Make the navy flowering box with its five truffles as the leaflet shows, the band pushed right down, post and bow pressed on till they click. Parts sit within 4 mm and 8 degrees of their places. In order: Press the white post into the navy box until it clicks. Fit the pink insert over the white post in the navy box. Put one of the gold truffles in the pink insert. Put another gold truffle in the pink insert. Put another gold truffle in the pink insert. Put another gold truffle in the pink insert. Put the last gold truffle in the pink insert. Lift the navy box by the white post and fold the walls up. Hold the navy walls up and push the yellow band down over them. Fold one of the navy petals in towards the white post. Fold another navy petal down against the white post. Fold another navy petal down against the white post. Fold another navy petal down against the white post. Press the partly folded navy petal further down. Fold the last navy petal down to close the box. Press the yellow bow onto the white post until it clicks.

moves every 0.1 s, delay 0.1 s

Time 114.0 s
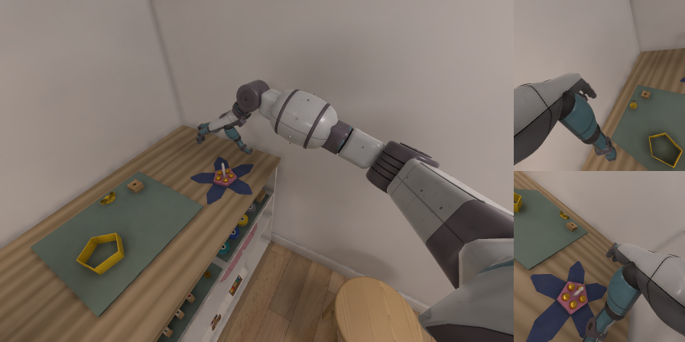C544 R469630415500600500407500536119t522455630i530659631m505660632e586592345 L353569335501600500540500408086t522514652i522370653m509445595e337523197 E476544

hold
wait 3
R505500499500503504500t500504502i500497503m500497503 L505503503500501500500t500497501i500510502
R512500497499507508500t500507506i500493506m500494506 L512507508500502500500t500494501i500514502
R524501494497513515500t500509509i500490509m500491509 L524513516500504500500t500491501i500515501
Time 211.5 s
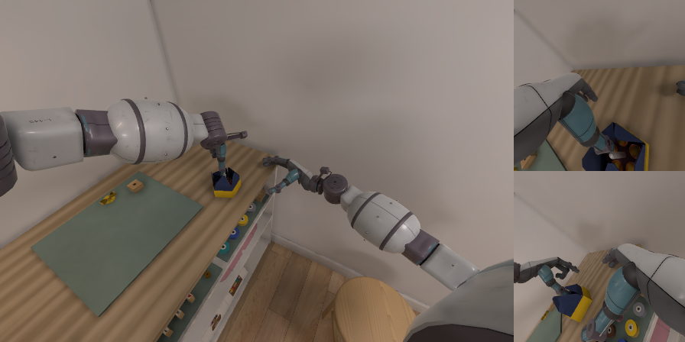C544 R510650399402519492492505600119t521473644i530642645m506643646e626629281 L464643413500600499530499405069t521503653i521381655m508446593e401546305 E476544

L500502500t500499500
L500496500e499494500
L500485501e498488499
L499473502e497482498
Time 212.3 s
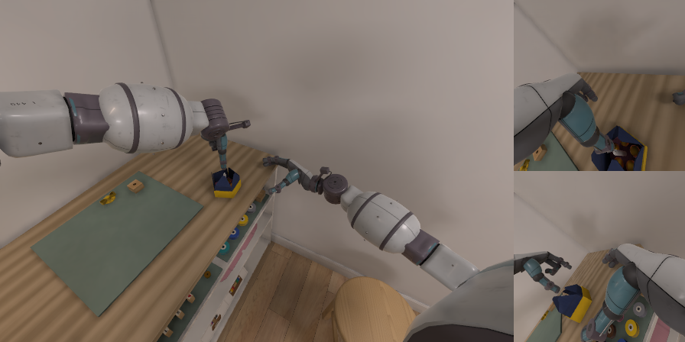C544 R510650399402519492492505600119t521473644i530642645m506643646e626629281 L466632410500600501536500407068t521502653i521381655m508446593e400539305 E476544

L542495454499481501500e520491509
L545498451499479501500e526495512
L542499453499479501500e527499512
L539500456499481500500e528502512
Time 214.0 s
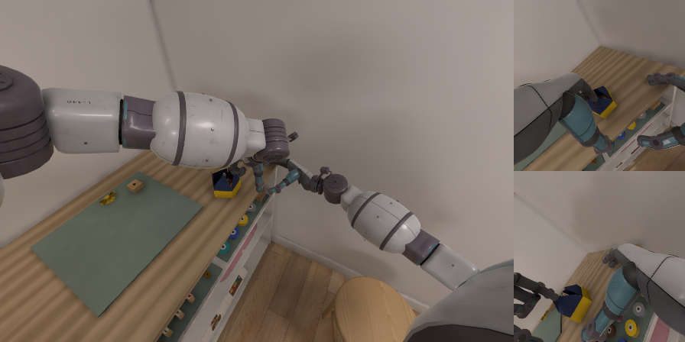C544 R510650399402519492492505600119t521473644i530642645m506643646e626629281 L490633380500600500573500432069t521503653i521382655m508446593e414538311 E476544

L489512504500500499500i500501500
L491516503
L495520502i500503500e500509500
L498520501
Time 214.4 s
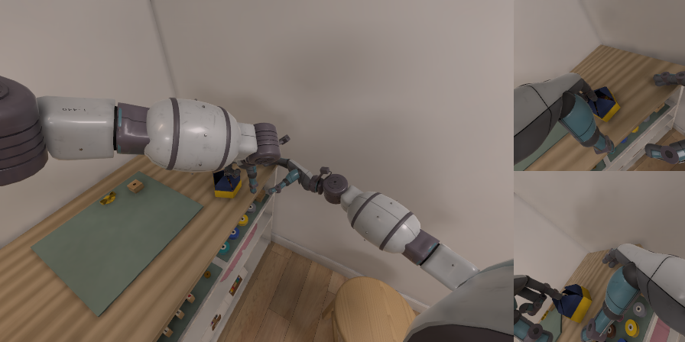C544 R510650399402519492492505600119t521473644i530642645m506643646e626629281 L486638382500600501573500432070t521503653i521380654m508446593e412541310 E476544

L501516500
L500514499i501502500
L500509500
L500504500i502504501
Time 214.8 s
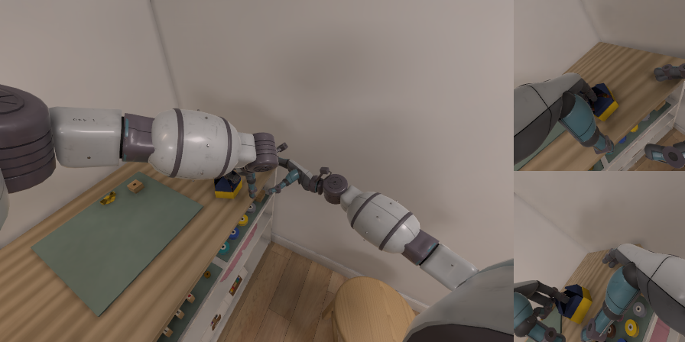C544 R510650399402519492492505600119t521473644i530642645m506643646e625630281 L485644383500600501573501432070t521503653i520380654m508446593e413544311 E476544

L501496500i502504501
L501488499t500498500i501505501
L502476499t500495500i500503500e497484499
L503467499t500491500i499500500e498478499
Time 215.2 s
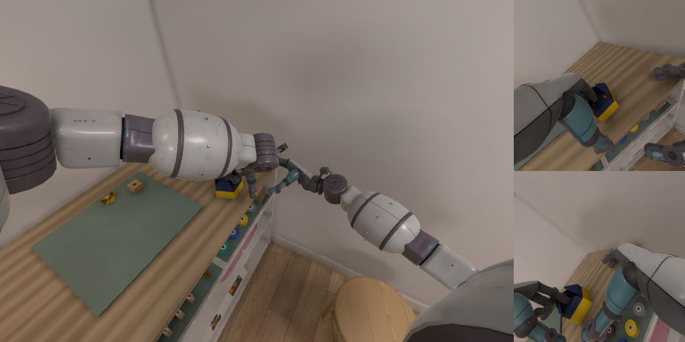C544 R510650399402519492492505600119t521473644i530642645m506643646e626629281 L485643382500600501573501432068t521502653i522383655m508446593e413544311 E476544

L504468499t500490500
L504477499t500489500i500499500
L502490499t500489500
L500497500t500489500
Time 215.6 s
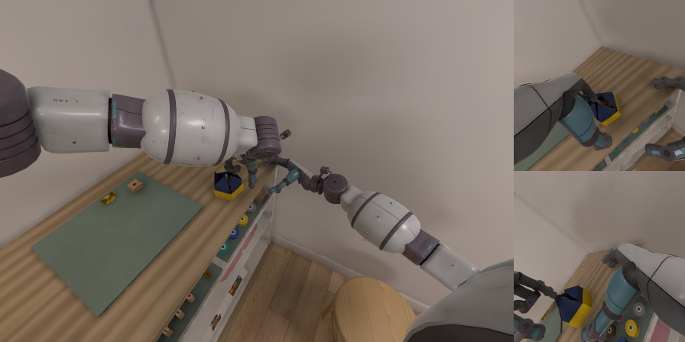C544 R510650399402519492492505600119t521473644i530642645m506643646e626629281 L487632382500600501573500432058t521493653i521383655m508446593e412537310 E476544

Lt500490500
Lt500491500
Lt500492500
Lt500493500
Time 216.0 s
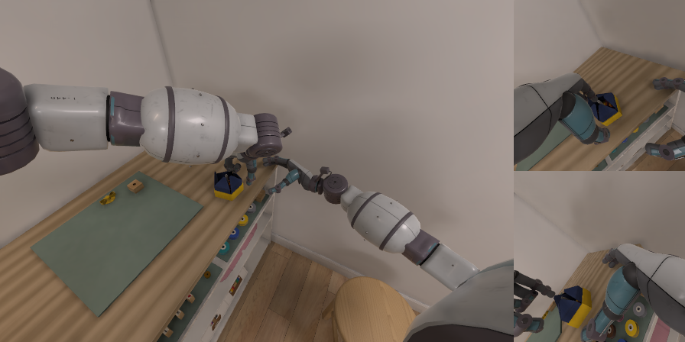C544 R510650399402519492492505600119t521473644i530642645m506643646e626629281 L487630381500600500573500432044t522479653i521384654m508446593e411536310 E476544

Lt500493500
Lt500493500
Lt500502500i500505501m500500499
Lt500498499i500511501m500500497
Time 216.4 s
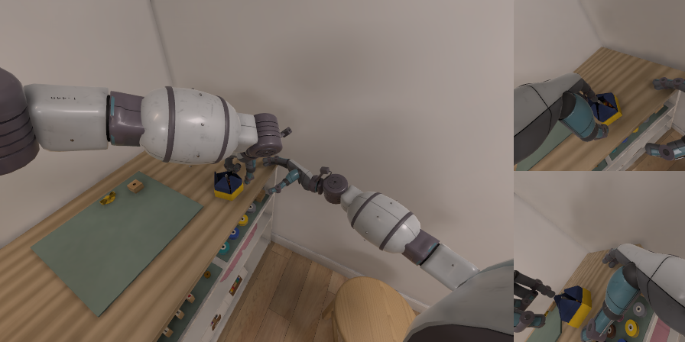C544 R510650399402519492492505600119t521473644i530642645m506643646e626629281 L487630381500600500573500432036t521471653i521384654m508446593e411536310 E476544

Lt500502500i500503500m501500500
Lt500499500i500502499m500500501
Li500503499
Lt500499500i500508500
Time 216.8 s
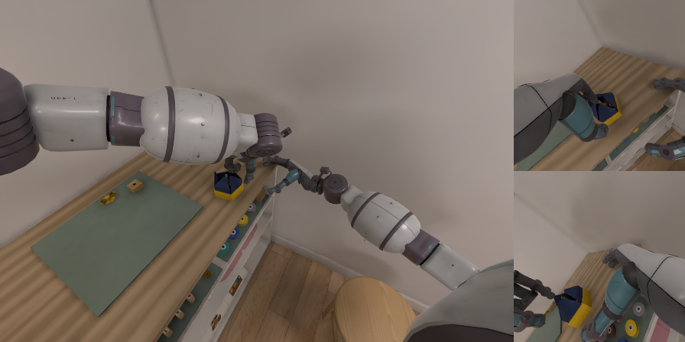C544 R510650399402519492492505600119t521473644i530642645m506643646e626629281 L487630381500600500573500432033t521471653i521390655m509446592e411536310 E476544

Li500510500
Lt500498500i500511500
Li500511500
Li501511500
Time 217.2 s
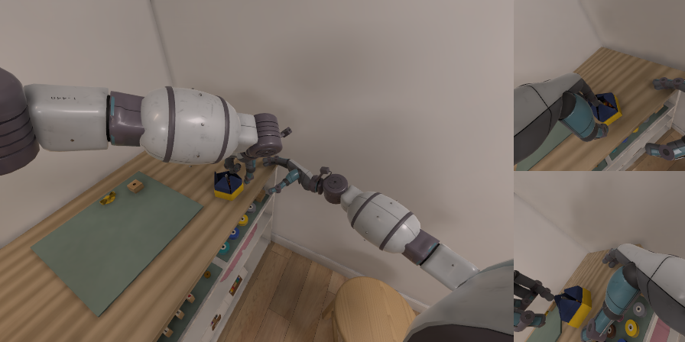C544 R510650399402519492492505600119t521473644i530642645m506643646e626629281 L487630381500600500573500432028t521471653i521399655m508446593e411536310 E476544

Lt500498500i501511500
Li500502500
Lt501492498i501506499m500500497
Lt501500500i500501500m500501500
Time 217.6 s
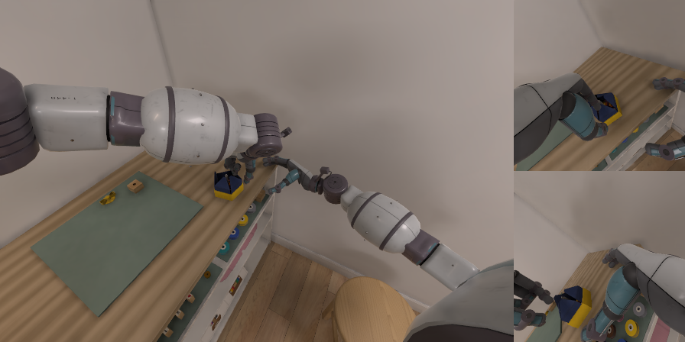C544 R510650399402519492492505600119t521473644i530642645m506643646e626629281 L487630381500600500573500432020t521469653i522412655m508446593e411536310 E476544

Lt500501500i500504500m500500501
Li499499501
L500500501500501500500t499500500i500501500m500499500
L500500504500505500500t499508501i499492501
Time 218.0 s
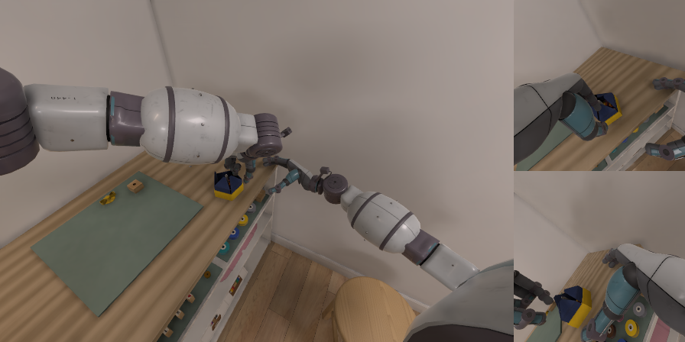C544 R510650399402519492492505600119t521473644i530642645m506643646e626629281 L487630381500600500573500432017t522467653i522414655m508446593e411536310 E476544

L500500509500512500500t500524502i499478501
L500501517500523500500t500533500i499470500e489494495
L500502524500534500500t501527499i500476499m500500501e483493492
L499502530501543499500t500515498e477496489
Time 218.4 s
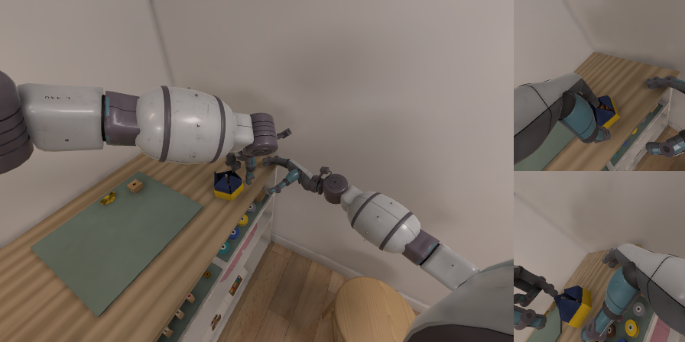C544 R510650399402519492492505600119t521473644i530642645m506643646e626629281 L487631384500600500565500424039t521481655i521400656m508445592e409535309 E476544

L500502533501547499500e475500488
L499502532501546499500e479503490
L500502530500544498500e488501494
L500501527500538498500e496497498
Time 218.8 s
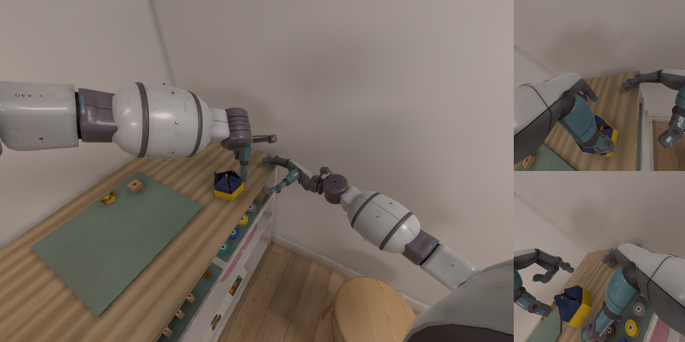C544 R510650399402519492492505600119t521473644i530642645m506643646e626629281 L488632397498600500505500400068t521502653i522382655m508445593e403534306 E476544

L500499523501531498500e500499500
L500502519501526498500e500509501
L499499517501522498500e499515500
L499500514501518498500e498521500
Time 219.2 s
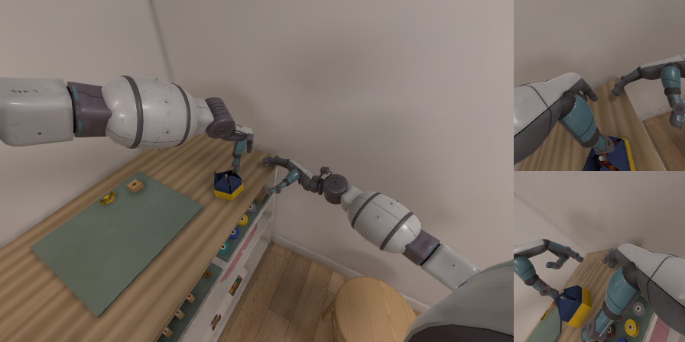C544 R510649399402519492492505600119t521473644i530642645m506643646e626629281 L488632406498600500460499408069t521502653i522382655m508445593e403534306 E476544

L499501509501512499500e498517500
Le499509500
hold
L500498500500500499500
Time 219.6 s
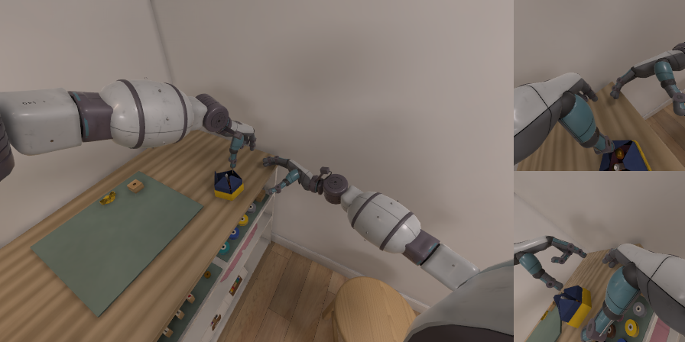C544 R510650399402519492492505600119t521473644i530642645m506643646e626629281 L488632410499600501444500417069t521502653i522382655m508445593e403540306 E476544

hold
hold
L500503500
L500507499
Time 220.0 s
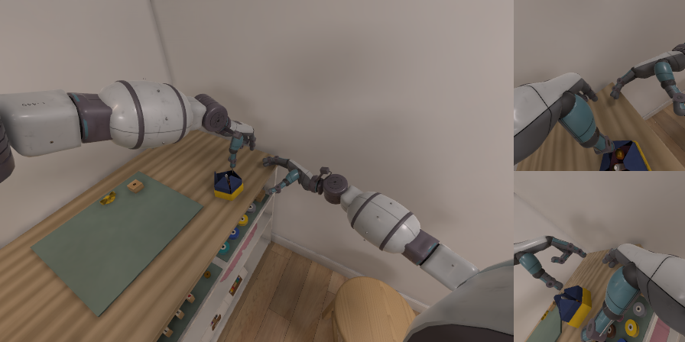C544 R510650399402519492492505600119t521473644i530642645m506643646e626629281 L488632411500600501444501417069t521502653i522382655m508445593e402541306 E476544

L498511497
L495512496500500501500
L493513495
L494514496e497504499
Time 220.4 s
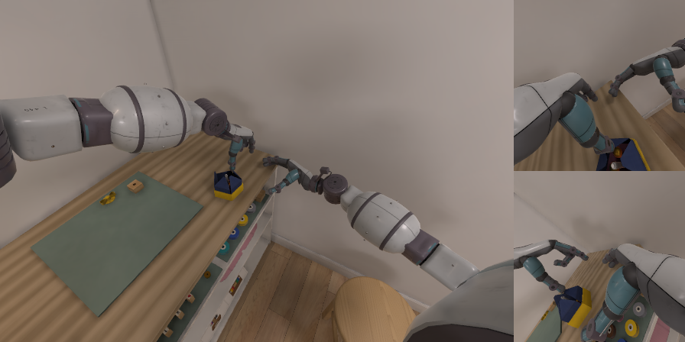C544 R510650399402519492492505600119t521473644i530642645m506643646e626629281 L487636410500600500444500417069t521502653i522382655m508445593e401543306 E476544

L497517497e500507500
L499519499t500499501e502509501
L500516500e502509501
L500514500t501498501e501509501
